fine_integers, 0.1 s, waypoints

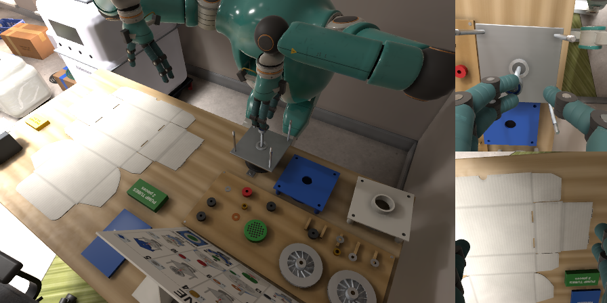R 438 -220 957, 0 0 -100, 0 100 0, 126, tips 0 -75 146, 12 74 147, -12 74 147. L 394 150 892, 0 -1 -100, -100 0 0, 25, tips 0 21 145, 12 -21 147, -12 -21 147. Base. Camera 882 392 1406, -51 -40 -77, -55 83 -7
43848,-22031,95739,55,31390,58,12610,0,-7490,14558,1151,7364,14674,-1152,7364,14674,39424,14954,89158,22178,-22159,75,2500,0,2147,14537,1152,-2064,14684,-1152,-2062,14656,0,0,0

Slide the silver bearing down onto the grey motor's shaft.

43820,-22040,95705,27,31415,10,12610,0,-7487,14559,1151,7360,14675,-1152,7360,14675,39423,14954,88358,22173,-22159,66,2484,0,2156,14533,1152,-2054,14690,-1151,-1985,14678,-53,17,1
